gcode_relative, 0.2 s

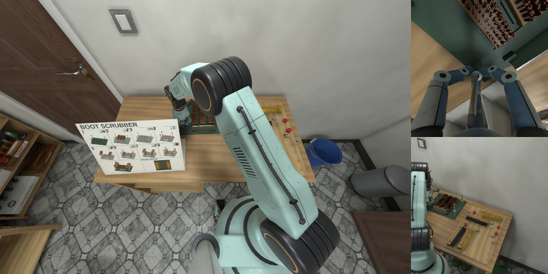R 489 346 58, 1 2 -100, -95 -33 -1, 15, tips 0 -21 147, 12 3 145, -14 0 145. Base. Head 0 62. Camera 37 211 741, 47 0 -88, 0 -100 0

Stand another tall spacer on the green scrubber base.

G91 G1 X7.4 Y2.7 Z-0.1 A0.0 B0.0 C0.0 S0.0
M100 (thumb) 0.0 -24.5 14.3
M100 (index) 24.3 11.6 20.4
M100 (middle) -24.6 8.7 19.3
M100 (base) -0.5 -0.2 0.0
